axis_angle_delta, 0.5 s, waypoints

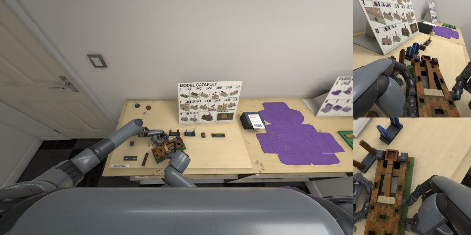R 316 50 66, 20 71 -67, 13 -70 -70, 14, tips 17 25 124, 25 68 125, 6 44 75, -13 40 67. L 411 81 39, -55 -46 -70, -68 73 6, 5, tips 15 -31 107, 25 -60 109, 6 -45 63, -14 -43 57. Base. Head 0 56. Camera 122 0 773, 56 0 -83, 0 -100 0

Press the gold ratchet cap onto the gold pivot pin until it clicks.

right position: -0.3 -0.1 0.0; rotation: 0.28 -0.71 0.64 0.3; gripper: 1.4; thumb: 0.0 0.0 0.0; index: 0.0 -0.1 0.0; middle: 0.0 0.0 0.0; ring: 0.0 0.0 -0.1
left position: 0.2 0.1 0.0; rotation: 0.28 -0.93 0.24 0.2; gripper: 0.0; thumb: 0.3 -0.5 -0.2; index: -0.1 0.6 -0.3; middle: 0.0 0.0 0.0; ring: 0.0 0.0 0.1
base: 0.0 0.0 0.0
